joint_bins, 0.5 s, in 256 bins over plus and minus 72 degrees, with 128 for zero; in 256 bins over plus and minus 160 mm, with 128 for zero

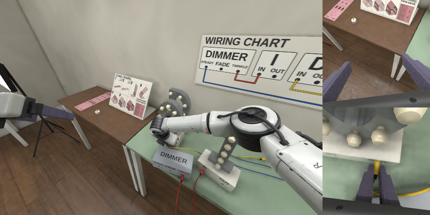R joints 87 -3 -119 61 -104 67 105, 590 -31 35, 35 -22 -91, -53 -85 0, 12. L joints 22 79 11 134 -106 93 45, 441 380 349, 67 6 -74, 9 -100 0, 111. Torso joints 400. Base. Head 2 34. Camera 159 3 588, 83 3 -56, 3 -100 0

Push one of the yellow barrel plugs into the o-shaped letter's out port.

128 128 128 128 128 128 128 65 128 128 128 128 128 128 128 221 128 128 128 128 128 128
